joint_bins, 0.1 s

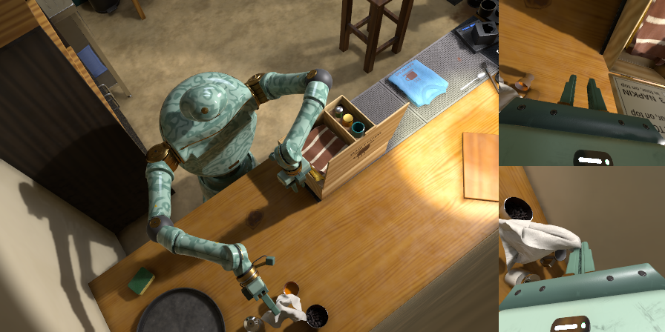R joints 120 33 -95 67 -135 57 -54, 808 -247 312, 89 1 -46, 46 -6 89, 2. L joints 143 24 -109 97 -94 97 -142, 519 89 249, 18 0 -98, 0 100 0, 22. Torso joints 218. Base. Camera 1007 -249 1650, -43 16 -89, 60 79 -15

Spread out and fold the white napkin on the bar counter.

130 129 129 130 126 126 129 0 128 128 128 128 128 128 128 50 128 128 128 128
